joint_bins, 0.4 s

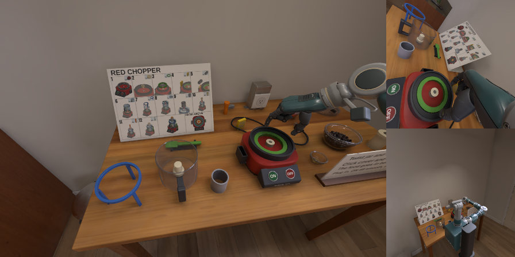R joints 84 89 -70 102 117 -69 -44, 464 -364 150, 12 2 -99, 59 80 9, 46, tips 15 6 125, 15 91 126, 6 43 74, -10 40 66, -22 39 59. Torso joints 617. Base. Camera 134 -18 485, 74 -11 -67, -15 -99 0

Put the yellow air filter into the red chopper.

130 66 128 56 143 93 13 86 128 129 128 128 125 128 129 128 128 128 127 129 129 128 128 128 128 128 128
